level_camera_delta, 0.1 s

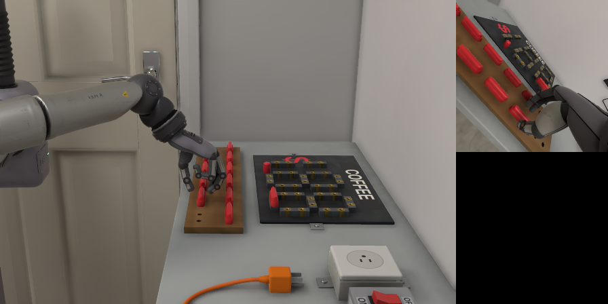R -48 395 949, 0 100 1, 100 0 0, 25, tips 12 21 104, 20 58 105, 5 58 105, -9 34 55. Base. Camera 426, 0 33 94, 100 0 0

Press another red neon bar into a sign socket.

R501509500500500500493t500505500i500495500m500495500r500500500
